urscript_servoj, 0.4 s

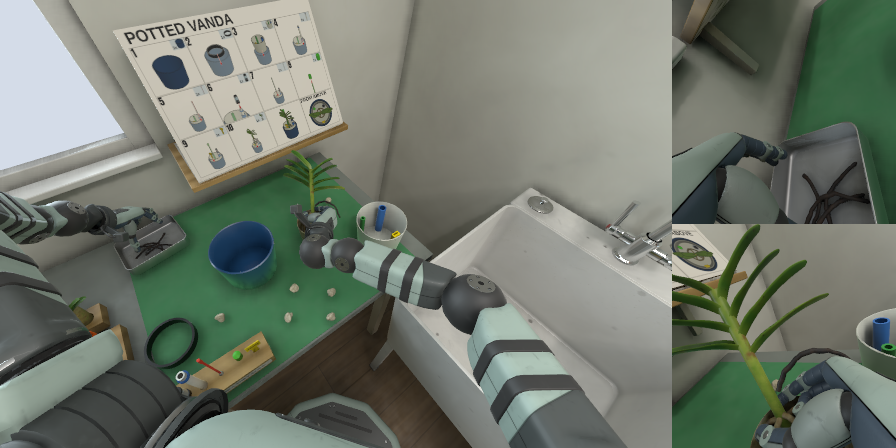R joints 68 -7 87 71 11 66 -2, 576 207 896, 51 73 -46, 77 -63 -13, 12, tips 13 22 104, 13 57 105, 5 37 63, -8 33 55. L joints 139 55 -39 79 -28 -13 -44, 417 620 863, 0 -1 -100, -99 -13 0, 81, tips 13 11 103, 20 -85 105, 5 -90 105, -8 -34 55. Torso joints 718. Base. Head 15 51. Camera 127 23 1445, 60 16 -78, 25 -97 0
servoj([1.1855, -0.1294, 1.5109, 1.2466, 0.1981, 1.1576, -0.0342]) # right
rq_move(217) # right
set_thumb([0.013, 0.022, 0.104]) # right
set_index([0.013, 0.057, 0.105]) # right
set_middle([0.005, 0.037, 0.063]) # right
set_ring([-0.008, 0.033, 0.055]) # right
servoj([2.4198, 0.9655, -0.6817, 1.3706, -0.4861, -0.2345, -0.7714]) # left
rq_move(0) # left
set_thumb([0.013, 0.011, 0.103]) # left
set_index([0.020, -0.085, 0.105]) # left
set_middle([0.005, -0.090, 0.105]) # left
set_ring([-0.008, -0.034, 0.055]) # left
set_torso([0.718])
set_base([0.000, 0.000, 0.0000])
set_head([0.2547, 0.8950])

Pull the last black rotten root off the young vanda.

servoj([1.2793, -0.0591, 1.3106, 1.2987, 0.0287, 0.9683, -0.0248]) # right
rq_move(218) # right
set_thumb([0.012, 0.022, 0.104]) # right
set_index([0.012, 0.057, 0.105]) # right
set_ring([-0.008, 0.034, 0.055]) # right
servoj([2.4169, 0.9660, -0.6786, 1.3679, -0.4849, -0.2358, -0.7705]) # left
set_thumb([0.013, 0.010, 0.104]) # left
set_index([0.019, -0.088, 0.105]) # left
set_base([0.000, 0.000, -0.0006])
